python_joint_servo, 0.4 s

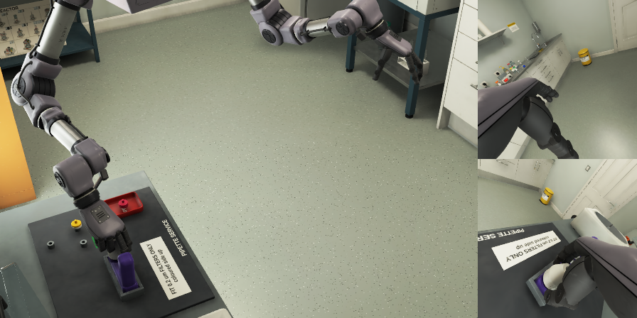R joints -11 34 93 39 -46 -8, 418 -457 852, -1 0 -100, 99 14 -2, 47, tips 15 16 124, 23 77 125, 5 77 125, -11 40 66, -27 38 59. L joints 19 20 99 3 -78 33, 576 429 1061, 13 -4 -99, -86 -50 -9, 96, tips 15 12 123, 26 -105 124, 5 -106 125, -16 -106 122, -40 -102 103. Torso joints 585. Base. Camera 1515 -968 1990, -61 52 -60, 66 75 -2
right.servo_j([-0.191, 0.598, 1.631, 0.675, -0.803, -0.144])
right.gripper.move(0.047)
right.move_thumb(0.015, 0.016, 0.124)
right.move_index(0.023, 0.077, 0.125)
right.move_middle(0.005, 0.077, 0.125)
right.move_ring(-0.011, 0.040, 0.066)
right.move_little(-0.027, 0.038, 0.059)
left.servo_j([0.323, 0.358, 1.725, 0.060, -1.363, 0.569])
left.gripper.move(0.096)
left.move_thumb(0.015, 0.012, 0.123)
left.move_index(0.026, -0.105, 0.124)
left.move_middle(0.005, -0.106, 0.125)
left.move_ring(-0.016, -0.106, 0.122)
left.move_little(-0.040, -0.102, 0.103)
torso.move(0.585)
base.move(0.000, 0.000, 0.000)

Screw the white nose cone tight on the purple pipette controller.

right.servo_j([0.065, 0.681, 1.345, 1.296, -1.215, -1.252])
right.gripper.move(0.046)
right.move_middle(0.005, 0.078, 0.125)
right.move_ring(-0.012, 0.040, 0.066)
